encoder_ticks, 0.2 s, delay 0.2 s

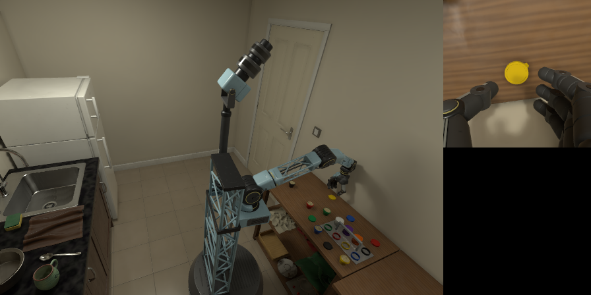R joints 0 64 21 59 -21 60 -65, 926 144 89, 0 0 -100, 9 100 0, 61, tips 0 -43 176, 30 41 178, 0 41 178, -30 41 178. Torso joints 533. Base. Camera -406 -870 1261, 25 81 -53, 96 -25 7
2052,2773,2284,2721,1806,2735,1310,61,0,-43,176,30,41,178,0,41,178,-30,41,178,533,0,0,2048

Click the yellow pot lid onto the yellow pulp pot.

2049,2793,2280,2721,1802,2715,1312,68,0,-47,176,30,45,178,0,45,178,-30,45,178,533,0,0,2048
